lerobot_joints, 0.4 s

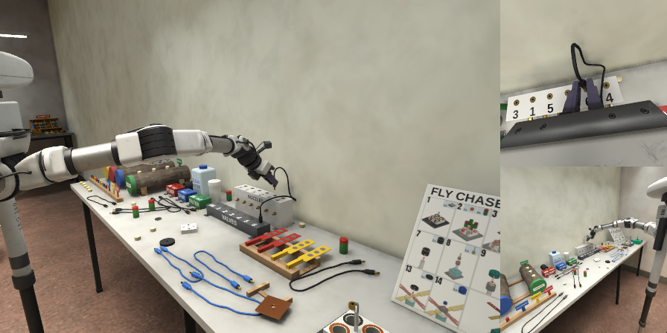R joints 1 100 -108 63 80 -40 40, 939 406 169, 59 40 -71, 56 -83 0, 13. Torso joints 616. Base. Camera 784 -798 504, 6 97 -22, 100 -7 -4
{"j1.pos": 0.5, "j2.pos": 99.9, "j3.pos": -108.4, "j4.pos": 62.9, "j5.pos": 79.8, "j6.pos": -39.7, "j7.pos": 39.8, "grip.pos": 12, "t1.pos": 615.9, "forward.pos": 0.0, "left.pos": 0.0, "turn_left.pos": 0.0}

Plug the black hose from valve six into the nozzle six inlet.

{"j1.pos": 0.0, "j2.pos": 99.6, "j3.pos": -109.9, "j4.pos": 62.6, "j5.pos": 79.7, "j6.pos": -38.3, "j7.pos": 40.8, "grip.pos": 0, "t1.pos": 616.8, "forward.pos": 0.0, "left.pos": 0.0, "turn_left.pos": 0.0}
